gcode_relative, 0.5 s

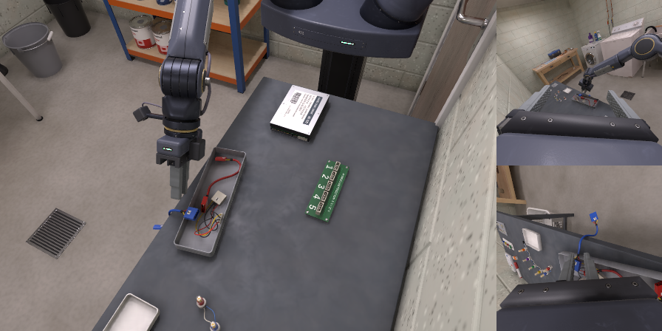R 787 -108 879, 55 10 -83, -81 -17 -56, 17. L 382 138 1229, 78 -60 -17, -61 -66 -43, 110. Camera 1042 213 1469, -50 -30 -81, -44 90 -6

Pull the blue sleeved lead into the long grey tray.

T1 G91 G1 X8.4 Y-0.3 Z-10.3
T2 G91 G1 X-0.3 Y0.3 Z0.1
